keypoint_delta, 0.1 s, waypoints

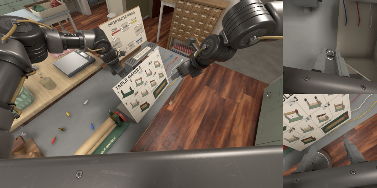R 182 386 372, -23 91 36, 85 0 53, 64. L -124 538 496, 21 97 14, 68 -4 -73, 18. Base. Camera 693, 0 83 56, 100 0 0

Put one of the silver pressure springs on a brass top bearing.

R499500500502501499502500499 L506406491468503521482502483 B500500500
